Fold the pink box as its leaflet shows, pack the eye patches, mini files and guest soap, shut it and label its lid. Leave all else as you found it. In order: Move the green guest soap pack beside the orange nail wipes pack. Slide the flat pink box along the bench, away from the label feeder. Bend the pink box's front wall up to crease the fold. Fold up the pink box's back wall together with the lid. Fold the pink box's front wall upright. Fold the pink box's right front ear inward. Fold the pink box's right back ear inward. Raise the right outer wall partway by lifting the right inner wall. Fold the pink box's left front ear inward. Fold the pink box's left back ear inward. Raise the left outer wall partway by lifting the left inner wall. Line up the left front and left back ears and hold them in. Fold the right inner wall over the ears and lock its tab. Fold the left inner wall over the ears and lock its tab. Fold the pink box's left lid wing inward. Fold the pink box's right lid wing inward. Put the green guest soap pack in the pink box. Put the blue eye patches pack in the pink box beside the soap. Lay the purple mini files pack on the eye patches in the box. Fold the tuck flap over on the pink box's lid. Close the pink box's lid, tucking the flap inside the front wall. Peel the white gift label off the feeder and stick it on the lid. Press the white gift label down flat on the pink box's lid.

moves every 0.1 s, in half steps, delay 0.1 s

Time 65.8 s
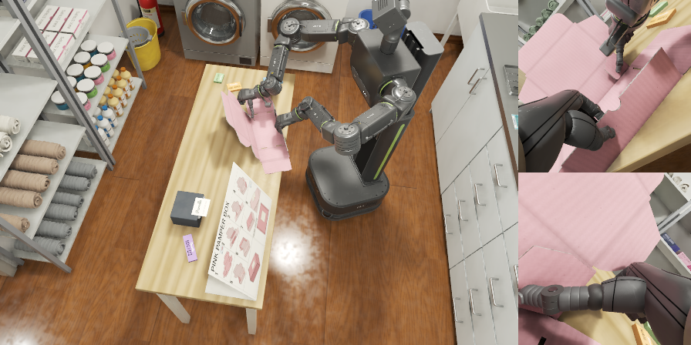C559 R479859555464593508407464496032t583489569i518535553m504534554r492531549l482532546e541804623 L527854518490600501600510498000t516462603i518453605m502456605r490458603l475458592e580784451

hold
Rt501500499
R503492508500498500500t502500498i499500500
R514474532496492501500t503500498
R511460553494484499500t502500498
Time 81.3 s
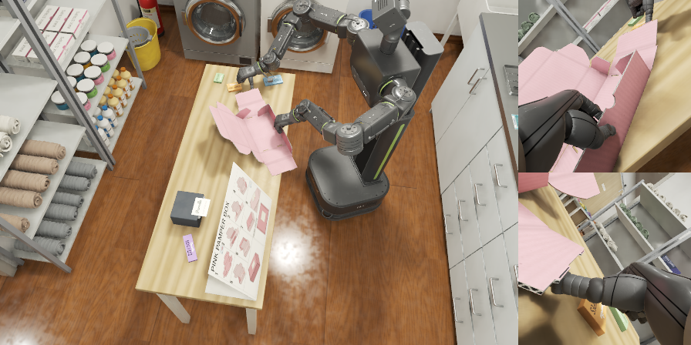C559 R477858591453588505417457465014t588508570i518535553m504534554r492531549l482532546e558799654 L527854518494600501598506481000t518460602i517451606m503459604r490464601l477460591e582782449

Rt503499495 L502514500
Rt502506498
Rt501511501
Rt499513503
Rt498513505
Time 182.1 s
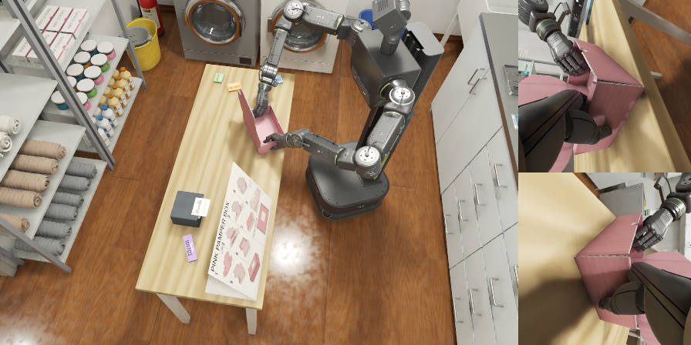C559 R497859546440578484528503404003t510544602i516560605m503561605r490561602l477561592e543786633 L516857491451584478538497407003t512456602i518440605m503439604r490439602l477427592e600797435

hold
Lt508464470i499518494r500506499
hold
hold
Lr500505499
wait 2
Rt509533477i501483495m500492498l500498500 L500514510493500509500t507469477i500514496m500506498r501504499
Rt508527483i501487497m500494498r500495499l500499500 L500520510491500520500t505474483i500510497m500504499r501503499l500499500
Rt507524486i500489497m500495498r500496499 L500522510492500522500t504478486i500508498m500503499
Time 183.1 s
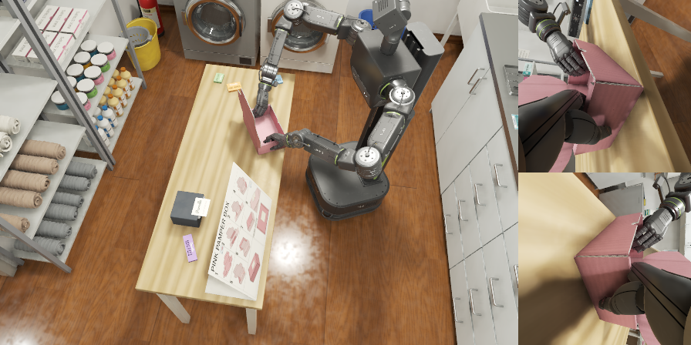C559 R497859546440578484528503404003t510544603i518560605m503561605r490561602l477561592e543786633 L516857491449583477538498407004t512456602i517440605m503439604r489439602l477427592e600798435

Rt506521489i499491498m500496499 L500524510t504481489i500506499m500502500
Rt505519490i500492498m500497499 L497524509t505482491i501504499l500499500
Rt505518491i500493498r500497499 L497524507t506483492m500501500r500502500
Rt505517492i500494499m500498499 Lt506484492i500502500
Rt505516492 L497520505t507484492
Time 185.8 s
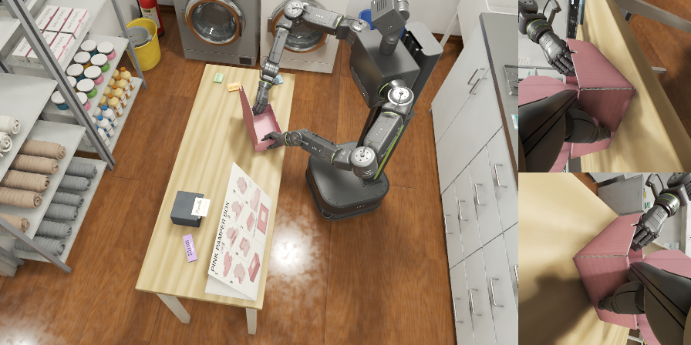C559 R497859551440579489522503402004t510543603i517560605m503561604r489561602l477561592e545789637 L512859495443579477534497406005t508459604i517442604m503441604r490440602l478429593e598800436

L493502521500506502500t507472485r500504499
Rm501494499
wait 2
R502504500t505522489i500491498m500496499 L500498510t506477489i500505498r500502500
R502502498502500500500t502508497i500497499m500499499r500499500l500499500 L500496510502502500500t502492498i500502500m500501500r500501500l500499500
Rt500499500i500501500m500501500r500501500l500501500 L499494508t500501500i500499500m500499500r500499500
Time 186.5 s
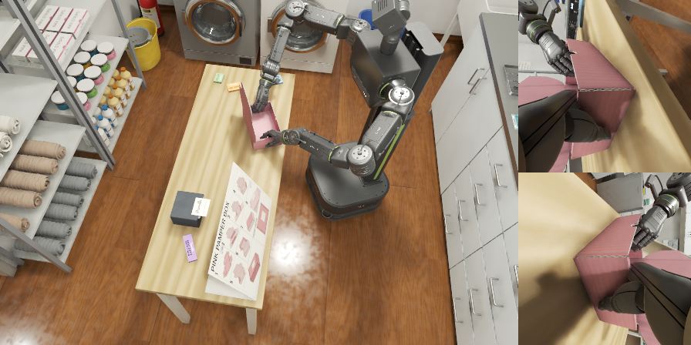C559 R497859553439579489520502402004t510543603i517559605m504560605r489561602l477561592e546790640 L511860497442579478531497405005t508460604i517443604m503441604r490441602l478429593e595800438

R502500498502500498500t500499500i500501500m500501500r500502500l500502500 L499494508i500498500m500498500r500498500
R502498500t500499500i500502500m500502500r500503500l500503500 L501494504502500498500t500499499i500497500m500497500r500497500l500498499
R502492500t500499499i500503500m500503500r500503500l500503500 L501490504t500499498i500497500m500497500r500497500l500497499
R502472498501500494500t501494499i500506500m500506500r500505500l500506500 L501472506503500491500t501504498i500494500m500494500r500494500l500494498
R501450494502500488500t503482499i500509501m500509501r500508500l500508500 L499450508504500487500t503515498i500490501m500490501r500491500l499490496
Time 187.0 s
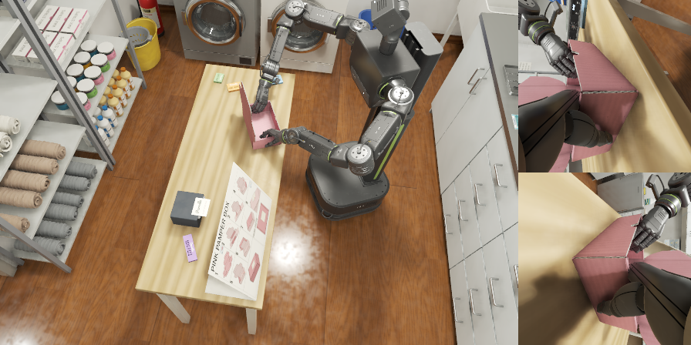C559 R497859553441580490520503402011t509539604i517562605m504563605r489564602l477563592e546789639 L511859498443580479531498405012t508464605i517440604m503439604r490439602l478429593e595799438

R501430492505500481500t503475498i501506500m500506500r500505500l500505500 L497428509505500481500t505522498i500492501m500493501r500494500l499491497
R503422491506500477500t502484500i501502500m500501500r500501500l500500499 L497422507507500479500t503514501i500497501m500498501r500499500
R503438493505500481500t500494501i501498500m500497500r500497500l500497500 L499438504505500481500t501506501i500501500m500502500r500503500l500497499
Ri500497500m500496500r500496500l500496500 Lt500500501i500503500m500503500r500504500l500501500
R504486497t500501501i500496500m500496500r500496500l500496500 Li500504500m500504500r500504500l500502501
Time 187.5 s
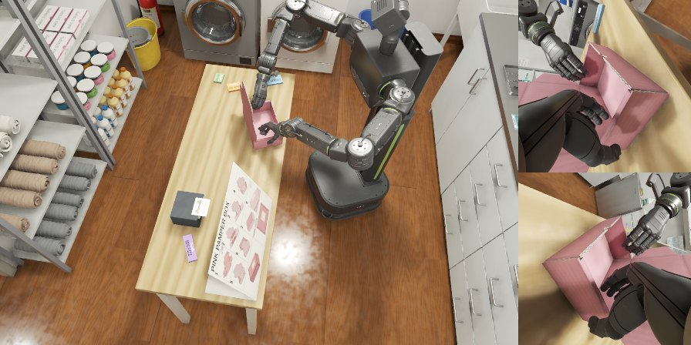C559 R497847552450586492520503402039t512517604i518569605m504569605r489569602l477568592e546779637 L510847500452586482531497405039t512483604i517432605m503432605r490433602l477419589e592789439

Ri500496500m500496500r500496500l500496500 Li500504500m500504500r500504500l500503501
Ri500496500m500496500r500495500 Li500504500m500504500r500504500l500503501
Ri500496500m500496500 Li500504500m500504500l500504501
Ri500497500 Ll500503501
Ll500504501
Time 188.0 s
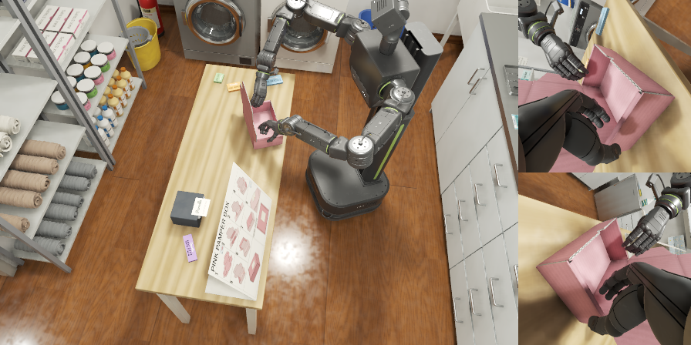C559 R497846551452587493520503402032t512518605i518563605m504562605r489562602l477563592e545779637 L510845500455587483530497405032t512483604i517438605m503438605r490439602l477424591e592788440

Ll500504501
L504498501
Ll500502500
Ll500505500
hold
Ll500504500
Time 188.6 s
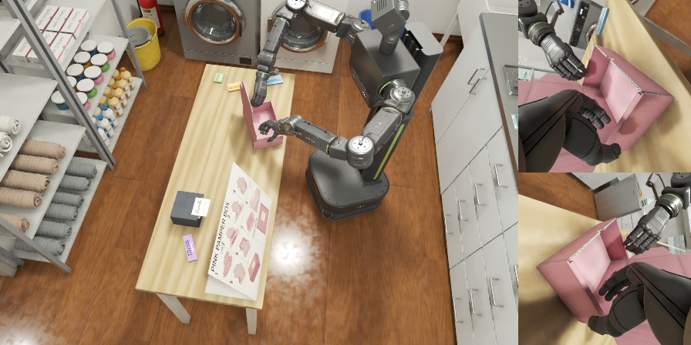C559 R497846551452587493520503402030t512518605i518561605m504561605r489561602l477563592e545779637 L511845500455587482531497405030t512482604i517440605m503439605r490439602l477432592e592788439

Ll500505500
hold
R504494499 L502496500
R504482499e497486496 L502484500e498482502
R502464500e497468496 L502466500e498464502
R502446500e497448496 L502446502e498444502
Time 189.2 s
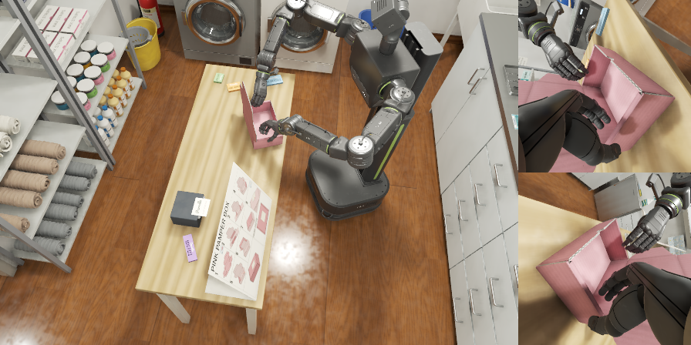C559 R497845551452587493521503402030t512518605i518561605m504561605r489561602l477563592e546778637 L511845500455587483530497405030t512482604i517440605m503439605r490439602l477437592e592788439

R502434502e500440498 L504432501e498436502
R504432501e500442500 L502432502e498440500
R504432499e500442500 L502434500e498442500
R502436500e498442498 L502436500e498442500
R502440500e497442496 L502440500e498440502
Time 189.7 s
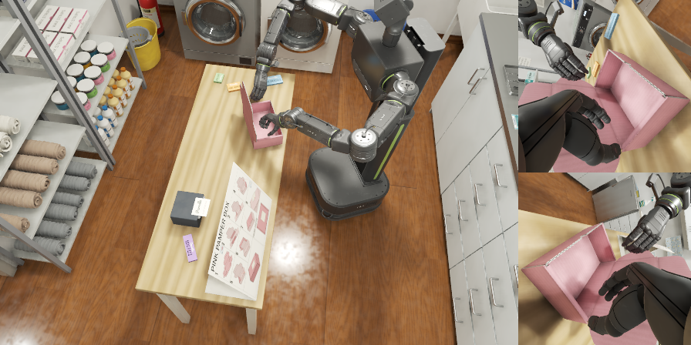C559 R497833551452587493521503402030t512518605i518561605m504561605r489561602l477563592e546767637 L511833500455587483530497405030t512482604i517440605m503439605r490439602l477437592e592776439

R502450500e497444494 L502450500e496444503
R504466499e497462494 L502466502e496460503
hold
hold
hold
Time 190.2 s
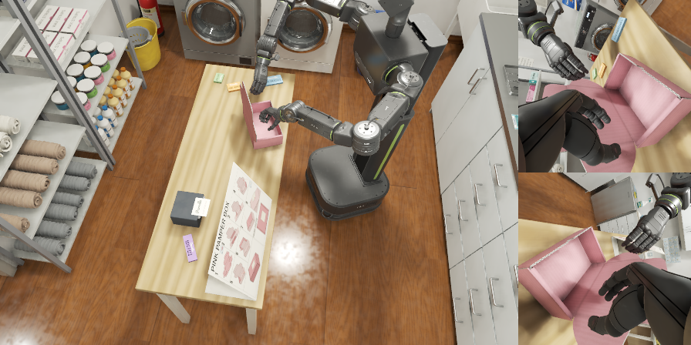C559 R497824551452587493520503402030t512518605i518561605m504561605r489561602l477563592e546758637 L511824500455587482531497405030t512482604i517440605m503439605r490439602l477437592e592766440

hold
hold
R512500498497514494500t500496500i500504500m500504500r500504500l500504500 L504500485508486501500
R520502497494526489500t500490500i500510500m500510500r500510500l500510500e500490498 L505502471514474502500
R527504493493538483500t500485500i500515500m500515500r500515500l500511500e500494500 L507506458521462503500
R529504493493542481500t500486500i500513500m500513500r500514500l500510499 L506506454521458505500
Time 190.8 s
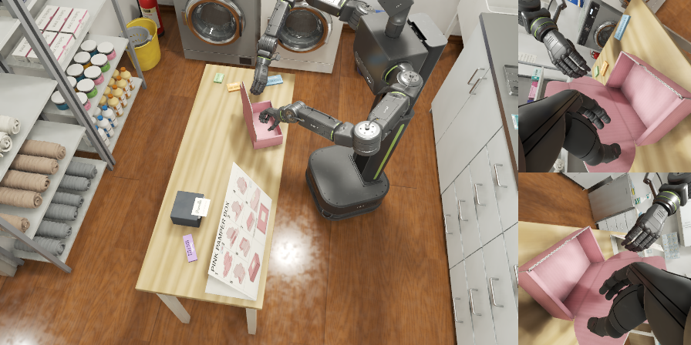C559 R498825551454588494515502401039t512514605i518565605m504565605r489566602l477568592e546756637 L510824498455588483536500407030t512482604i517440605m503439605r490439602l477437592e593767439

R531506493493544481500i500508500r500508500 L506508454523456504500
R529506493491544481500l500504499 L506506454523454502500
R529506493491544481500 L506506454523454502500
R529506493491544481500 L506508452523454502500
R529506493491544481500 L504508453521454503500
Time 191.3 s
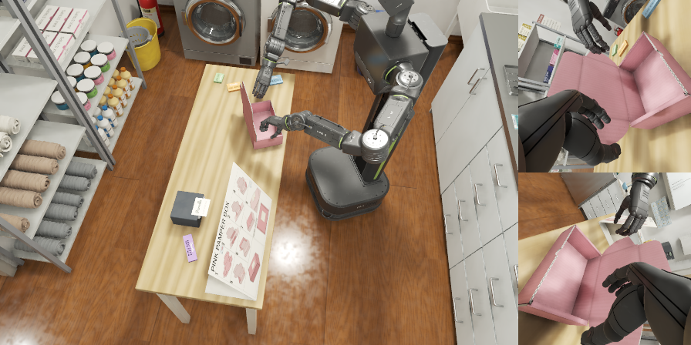C559 R504826550465594501486496401066t512500605i518578605m504578605r489579602l477579590e546758638 L511826489459590483562514422030t512482604i517440605m503439605r490439602l477437592e601772434

R527506493491546481500 L504508453521456503500
R527506493491546481500 L506508452521456503500
R528506495491544481500 L506506452523454504500
R530506495491544481500 L506506452523454504500
R530506495491544481500 L504506455523454504500
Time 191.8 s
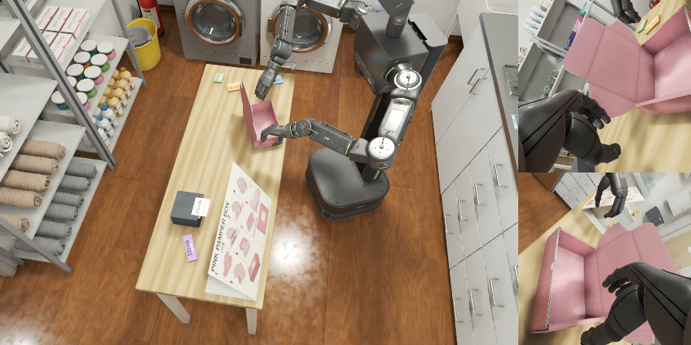C559 R509828549478598505456494410066t512500605i518578605m504578605r489579602l477580590e545763638 L512828480462591485582525448030t512482604i517440605m503439605r490439602l477437592e608779431

R527506491491544483500 L504506455521456503500
R525508490491544483500e489514482 L504508455521456503500
R522510484491544481500e486512476 L506508452521454503500
R516514475491542481500 L506508452523454502500
R500520449493536485500 L506508452523454504500
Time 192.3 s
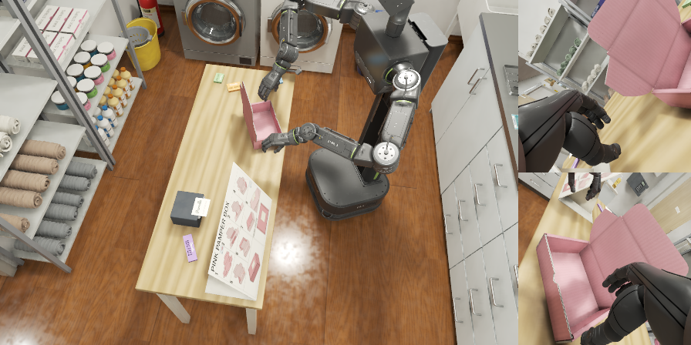C559 R515829547492600503431496428066t512500605i518578605m504578605r489579602l477580590e544767635 L513829470465593487593532480030t512482604i517440605m503439605r490439602l477437592e613784430

R479526422494526489500 L504506453523456504500
R459532400497516494500 L504506453521456503500e506512501
R449538393 L504506455521458503500e504508501
R458560418 L505504469514468502500e502502500
R474584452 L503502483e498506502
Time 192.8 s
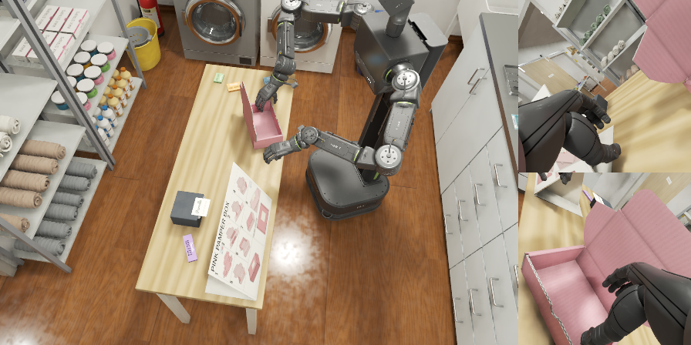C559 R510835532500600500419500441066t512500605i518578605m504578605r489579602l477580590e538771619 L513831461467594492593534514030t512482604i517440605m503439605r490439602l477437592e615787430

R484604480 Le496500501
R491612495
R492604501
R494588503e509550480 L502498502
R498566502500500500500e507534483
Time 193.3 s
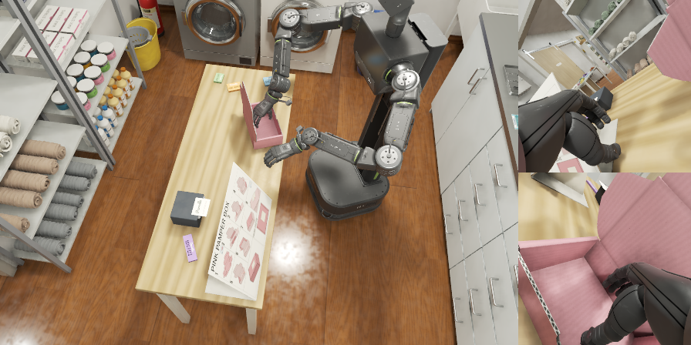C559 R506854526500600500419500442066t512500605i518579605m504578605r489579602l477580590e538783609 L514831459467594492591534522030t512482604i517440605m503439605r490439602l477437592e615787430

R500546502
R502526502
Rm500501501
hold
Rt501500500m500501501
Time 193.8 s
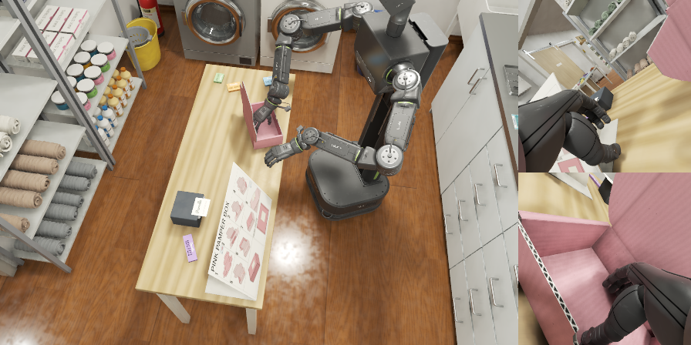C559 R506861525500600500419500442066t512500605i518579605m503578604r489579602l477580590e539787607 L514831459467594492591534522030t512482604i517440605m503439605r490439602l477437592e615787430

Rm500502501
hold
Rm500502502
Rt502501500m500503502
L498498502
L496498503
hold
Rm500504502
hold
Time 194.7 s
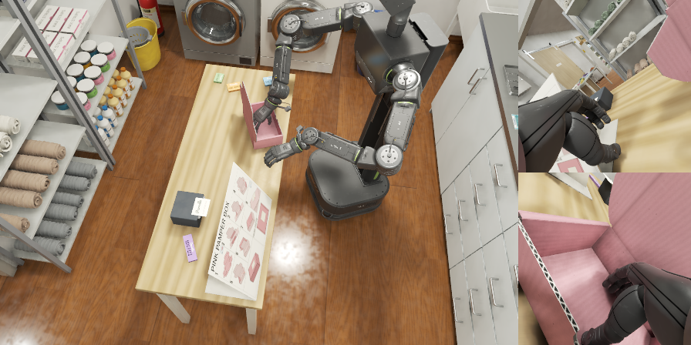C559 R506861525499600499419499442066t512500604i518579605m503577605r489579602l477580590e539787607 L514831459467594492591534522030t512482604i517440605m503439605r490439602l477437592e615787430

hold
Rt503501501m500505502 Lt515518500i501508501m500509501r500510500l500513500
Lt516524500i500517495m501516493r500516494l501516498
Lt516522499i500517495m501516493r500516494l503515497
Rt503501500 Lt516515495i499516493m501515491r501515492l505513495
Rm500506502 Lt517507494i499515491m500513490r502514491l505512494
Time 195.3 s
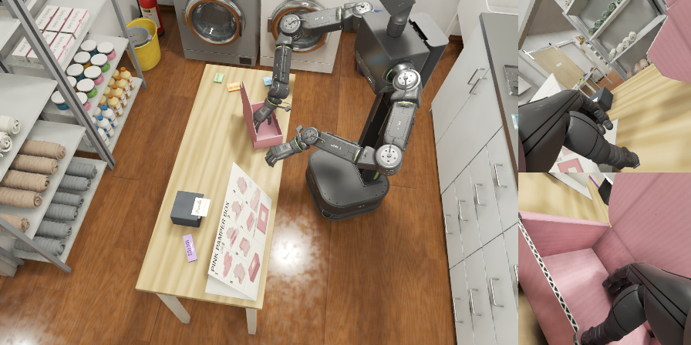C559 R506861525499600499419499442065t512500605i518579605m503577605r489579602l477580590e539787607 L514831459467594492591534522038t528505604i518455602m504454600r490454598l478453590e615787430

Lt518503494i499513491m500513489r502513490l505512493
Lt517500494i499508493m500511488r502512489l504511492
Rm500506501 Lt516499493i499505494m501510487r501510488l504510491
Rm500507501 Lt517498492i499503495m500508488r501509487l504508491
Lt516497491i500502495m500504490r501506488l504505492
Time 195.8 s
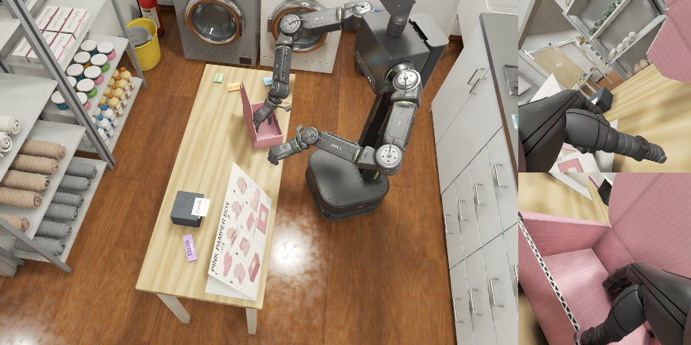C559 R506861525499600499419498442065t513500604i518579605m503578605r489579602l477580590e539787607 L514831459467594492591534522025t555511595i516472590m504473583r492474582l484471580e615787430

Lt515496490i500501495m500501492r501503491l503503493
Rm500507501 Lt515496488i500501495m500500494r500501493l503501494
Lt514495487i500501495m500499494r500500494l502501495
Lt513494487i500501495m500498495r499499495l502500495
Rm500508501 L493502497500498500500t510495489i500501495m500498495r499498495l502500495
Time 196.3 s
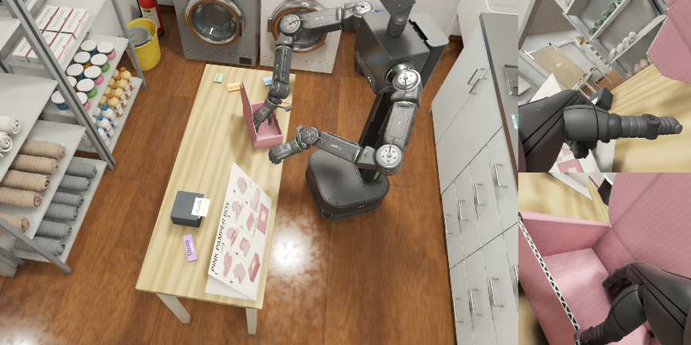C559 R506861525499600499419499442065t514500604i518579605m503578605r489579602l477580590e539787607 L514831459467594492591534522016t580505578i516475581m504477569r494480567l485477568e615787430

Rt501501500 L464510482500490500500i500500495m500498495r499498495l502499495
L433518465500480500500i500500495m500497495r500498495l502499495
Rt500501500 L418520461500470500500i500499495m500497496r500498496l502499495
L418520469500462500500i500499495m500497496r499497496l501499495
L421518487498464502500i500499495m500497496r499497496l501499495
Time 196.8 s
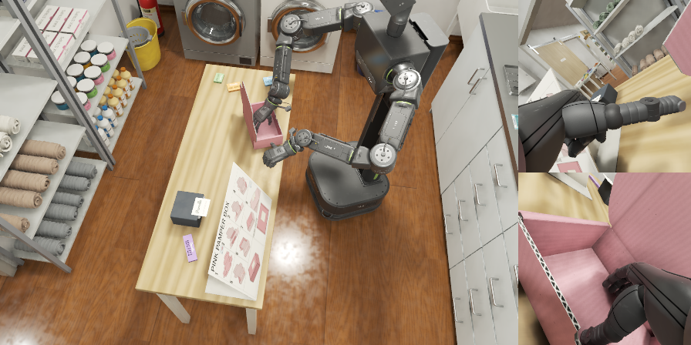C559 R506861525499600499419499442065t514500604i518579605m503578605r489579602l477580590e539787607 L506833455467594490589534530013t590500567i516475573m504473560r493477558l485477561e609789433

L424516505497470507500i500499495m500497496r499497496l501499496
Rt500501501m500509501 L431512526495492509500i500499495m500496496r499497497l500498496
L444506540496514513500i500498495r499496497l500498496
Rt499501501 L453502548494530513500i500498495r499496497l500498496
Rt499500500 L458500552494538515500i501498496r500497497l500498496
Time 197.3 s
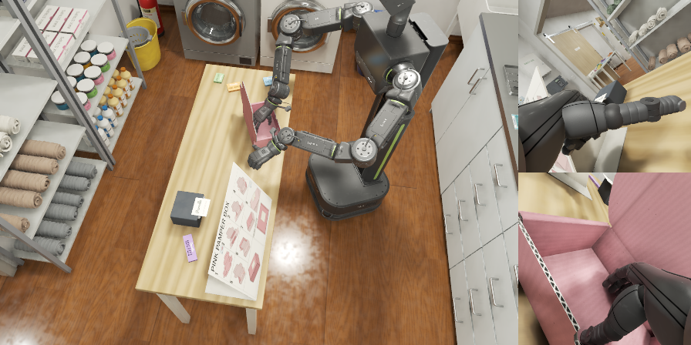C559 R506861525499600499419499442065t514500605i518579605m503578605r489579602l477580590e539787607 L492836455466593484583538541017t590500566i516473564m504467554r492472552l484474554e596794443

Rm501509501 L460500553494542513500i501498496l500498496e484500513
Rt499503500i500497500m500502500 L466500550494540513500i501497496l500498497e486500511
Rt500510500i500493500m500498500 L496500537496526511500i500497497l500497497e504502497
Rt500515500i500492501m500496500 L530502523497508509500i500497497l499497497
Rt500512501i500496501m500497501 L560502516499494506500i500497497l499497497
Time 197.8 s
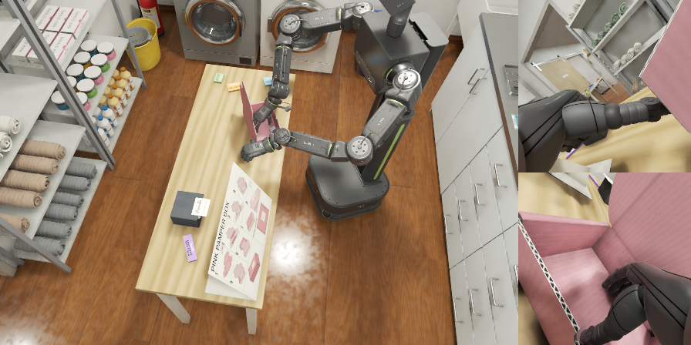C559 R506861525500600500419499442064t513500605i518576605m503578605r489579602l477580590e539787607 L484836465455589490587546518019t590500566i517469558m504467554r492469549l483471548e594795445

Rt500509500i500498500m500499500 L570502517501486504500i500497497
Rt500504500i500499500m500499500 L570504529501482504500t500501500
Rt500502500i500501500 L562502540499480504500t500503499
Rt500501500m500500501 L546498553499482506500t500506497
Rt500499500 L525492563497484507500t501509494e484522523
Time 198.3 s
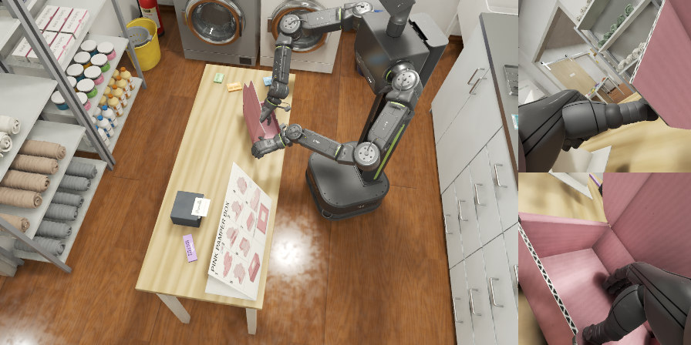C559 R506861525500600500419500442059t513504605i517575605m503577605r489579602l477580590e539787607 L496836469452587486583549525018t589496570i517465554m504467554r492469549l482468545e601799442

Ri500502500 L503490566497484507500t503510489e466518536
Rt500498500m501501500 L485490565497486505500t506507487
L470490560499486504500t505500493
L456494550499488504500t503493498
L446498538t503493498
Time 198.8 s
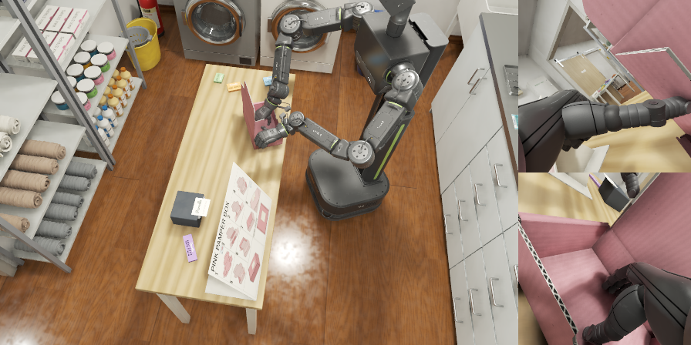C559 R506861525500600500419500442059t513504605i517575606m503577605r489579602l477580590e539787607 L498835480451585480578553533026t591505562i517465554m504467554r492469549l482468545e596803448

Rt500497500i500502500 L442500526498494502500t501496498
L454500514t500499500
L471500507t498500503
hold
L492500499t498499503
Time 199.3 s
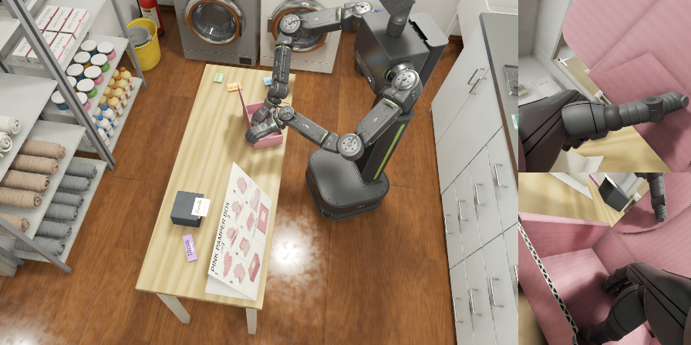C559 R506861525500600500419500442059t513505605i517575606m503578605r489579602l477580590e539787607 L489834485450584478576555535023t592501563i517465554m504467554r492469549l482468545e588804456

Lt498499503
Ri500502500
L520502499
L544502495500500500500t499499502
L562502481500504498500t500498501e541498453
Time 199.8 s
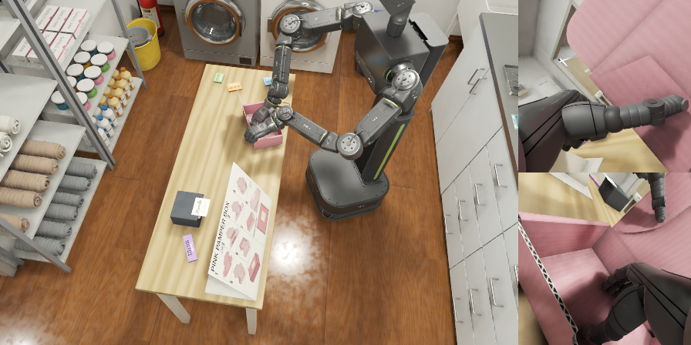C559 R506861525500600499419500442059t513505605i518576606m504578605r489579602l477580590e539787607 L488834485450584478576555535023t590502564i517465554m504467554r492469549l482468545e588804457

L563504463501508496500t501498500e551488441
L549504441501512494500t502498499
L536504423503516491500t502498498
L541496418504518485500t497501504
L558486421507518479500t493503509
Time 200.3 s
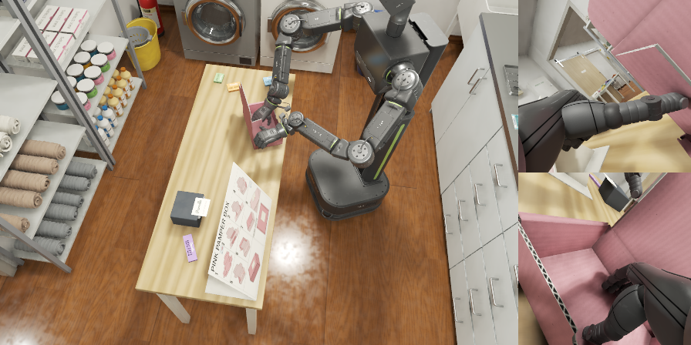C559 R506861525500600499419500442059t513505605i518575606m504578605r489579602l477580590e539787607 L498835478451585481579553531022t592500563i517465554m504467554r492469549l482468545e598802446

L578476434509518472500t492504510
L588474446509516470500t494503506
L572480468508512476500
hold
hold
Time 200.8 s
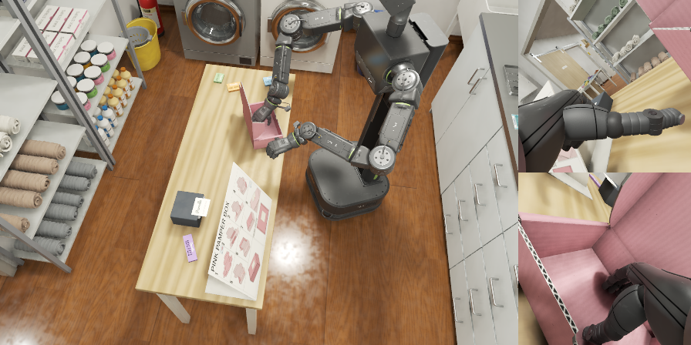C559 R506861525500600500419500442059t513505605i517575606m504578605r489579602l477580590e539787607 L513832465463593491590538524025t583504574i517465554m504467554r492469549l482468545e612792433

hold
L500500502
hold
Lt491501510i500503510m500501515r499502514l502504509
Lt469501523i501495535m499477545r498483545l501499532
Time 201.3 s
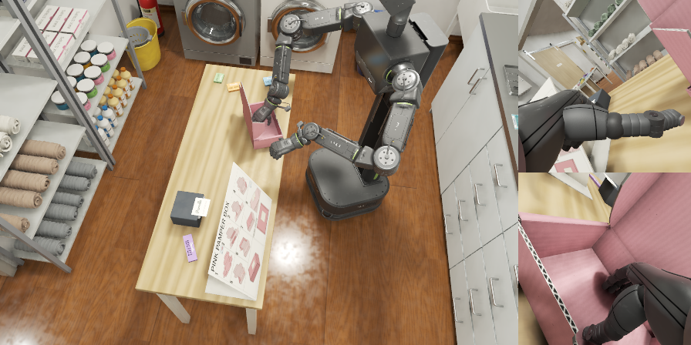C559 R506861525500600500419500442059t513505605i517575606m504578605r489579602l477580590e539787607 L515831464466594492591535523026t582504574i517465554m504467554r492469549l482468546e614791431

Lt447501528i501468549m499453548r495448550l496473545
Lt446504518i502445537m499446531r497446534l489442528
Li500455515r500462509l494449509
Lt484503500i499477499m500484500r501485499l501473496
Lt491501499i499491497m500494499r501492499l502492496
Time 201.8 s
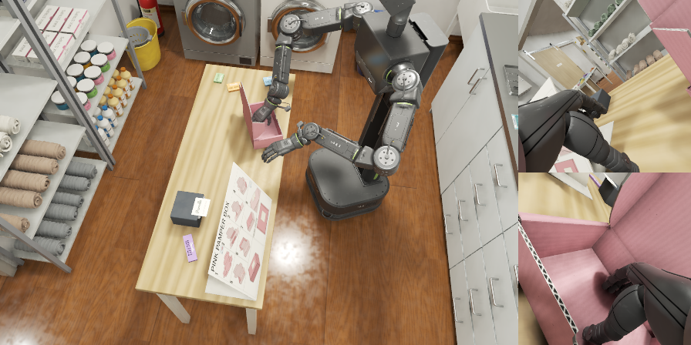C559 R506861525500600500419500442059t513505605i517575606m504578605r489579602l477580590e539787607 L515831464466594492591535523081t519510604i518417606m503415606r489417603l475419589e614791431

Lr500494499l501495497
Li500497499
hold
hold
R503484506 L517498530500512490500t500491502i500508502m500503500r500503500l500504502e495486497
R505450505 L537498561501522480500t500490502i500509502m500509500r500509500l500505502e491478495
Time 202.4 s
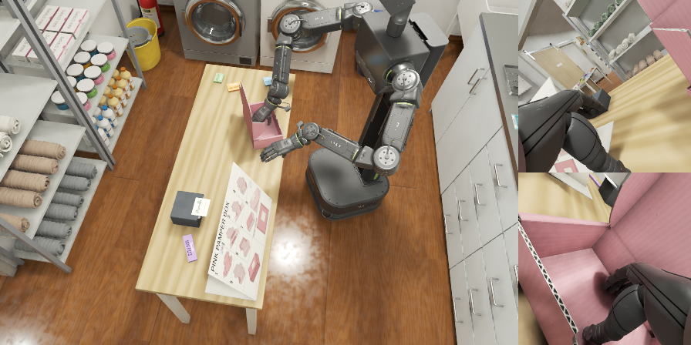C559 R506861525500600500419500442059t513505605i517575606m504578605r489579602l477580590e539787607 L515831464466594492591535523081t512510603i517411604m503411605r489410602l477415587e614791431

R505416505500498500500 L551494585501530471500i500508501m500505500r500510500l500504502
R507394507t500498500i500502500 L561492597501534467500i500504500m500505500r500505500
R511392518e493432530 L564492601500534465500t500497500i501500500m500501500r500503500
R514400532500498500500e499438543 L562494603502534465500t501482500i500507501m500505500
R515418554e506448562 L551496609503534467500t501500500i500499500m500501500
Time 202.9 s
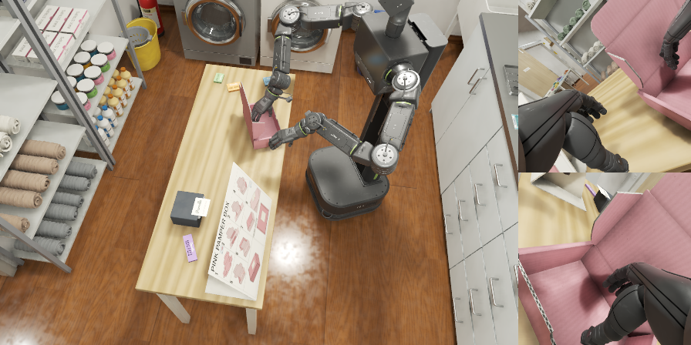C559 R507845527500600500419500441065t513501605i517579606m504578605r489579602l477580590e538779611 L525831481484599498599516504067t512499605i518420606m503418605r490420602l477420590e612787431

R515438577e513456577 L536496618503530471500t501488500i500508500m500505500
R518452592e523468589 L507498627501522480500t500509499i500498499m500501500
R515462601500500500500e528472593 L479498629
R491472605497508507500 L458502613t499509499
R466486609494516513500 L447512592500502498500
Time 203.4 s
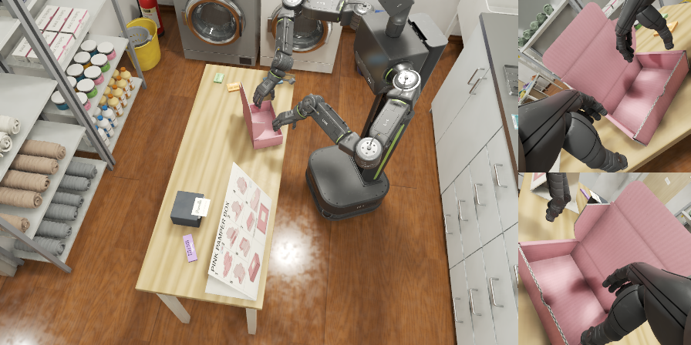C559 R509833542500600499419499441065t513500605i517579606m504578605r489579602l477580590e540770627 L528830504499600500599501488063t513498605i518423605m503422605r490421602l477420590e599787438

R446492611491524520500 L439516573
R438496610492526522500 L438518565
R434496613490528522500 L437520561
R434496613490528522500e545512563 L439522561e449508570
R432496613490528524500e544510557 L442530554
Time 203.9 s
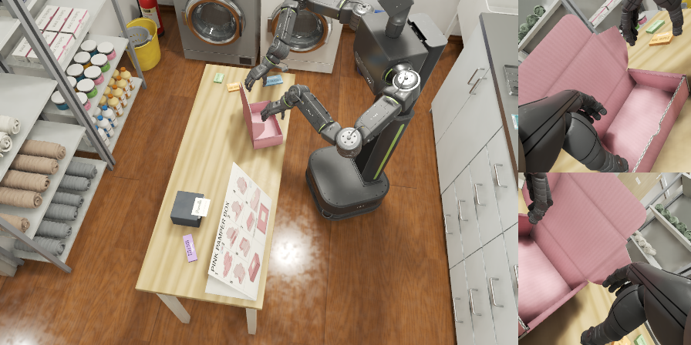C559 R498832564486599494412485455065t513500605i517579606m504578605r489579602l477580590e549771644 L516834519500600500599499487065t512500604i518422605m503422605r490421602l477420590e584791452

R432496611490528524500e541510548 L447540547
R434498611490528524500e540514544 L459558531
R436498604492526522500e537514538 L472574515
R456498574495518517500e524512524 L484592501
R476498541e512506512 L491602495
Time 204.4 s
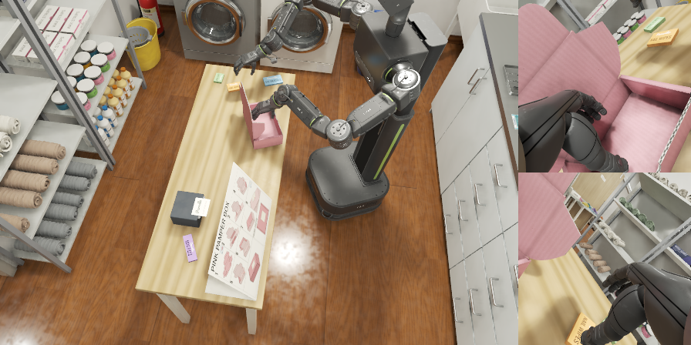C559 R483832585470595491409469473065t513500605i517579606m504578605r489579602l477580590e558773655 L507844527500600500599499487065t512500604i518422605m503422605r490421602l477420590e578794463

R492498515499506504500 L495596495
L497582494
L500562498
L502544498
L502524500
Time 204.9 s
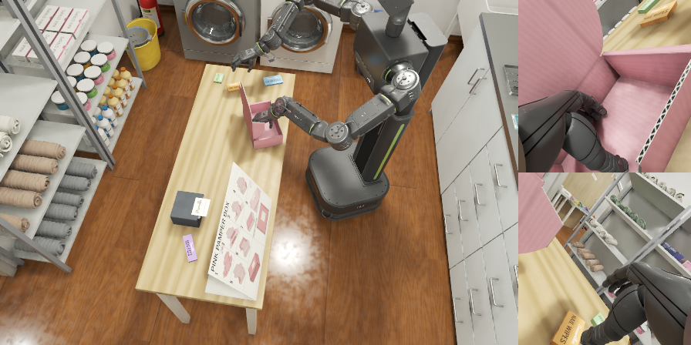C559 R481831589467594491409466477065t513500605i517579606m504578605r489579602l477580590e559774656 L505861526500600500599500487065t512500604i518422605m503422605r490421602l477420590e579802468

hold
L504512497
Lm500499501
hold
Lt501500501
Lm500498501
hold
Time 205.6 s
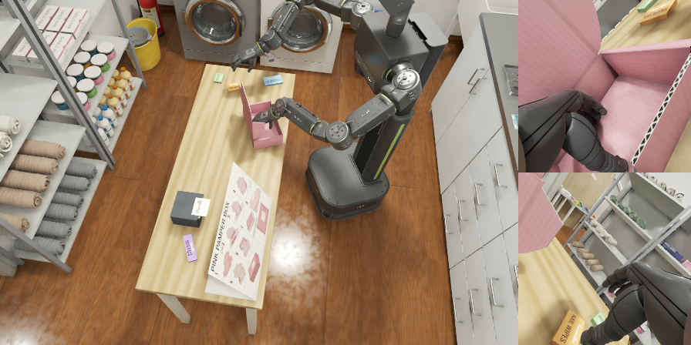C559 R481831589467594491409466477065t513500605i517579606m504578605r489579602l477580590e559774656 L505861526499600500599501487066t512500604i518422605m503422605r490421602l477420590e579803468

R501498496
R499498494 Lt501500500m500497501
hold
hold
hold
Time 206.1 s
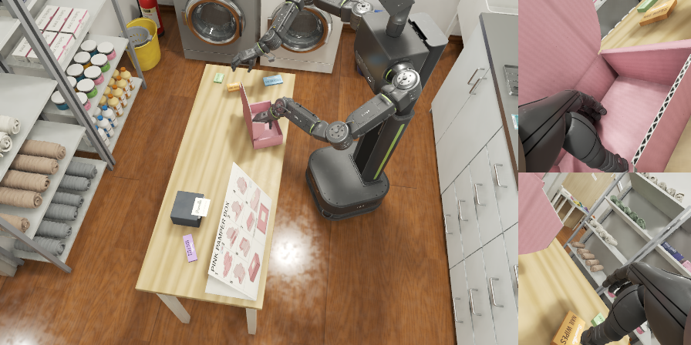C559 R481831589467594491409466477065t513500605i517579606m504578605r489579602l477580590e559774656 L505861526500600500599500487065t512500605i518422605m503422605r490421602l477420590e579803468

Lm500496501
hold
Lt501500499
Rt517488497i500489500m500487500r500487500l498494502
Rt518488497i501482500m499489502r499484501l497484504
Rt518491497i502482500m499484498r499482498l497483504 Lt501500500
Rt517497496i501482497m500483495r500483496l499483502 Lm500496502
Rt517499495i500483495m501483494r501483495l503484500
